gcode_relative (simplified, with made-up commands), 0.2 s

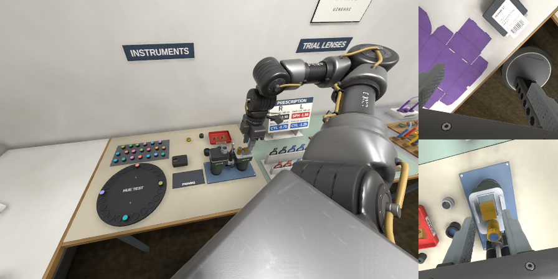R 334 -442 1033, 0 0 -100, -87 48 0, 36. L 372 528 1269, 0 0 -100, 0 -100 0, 110. Base. Head -39 44. Camera 114 -52 1464, 56 -45 -70, -63 -78 0

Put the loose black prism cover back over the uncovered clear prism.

T1 G91 G1 X15.4 Y16.1 Z28.2 A0.0 B0.0 C0.0 S67.3
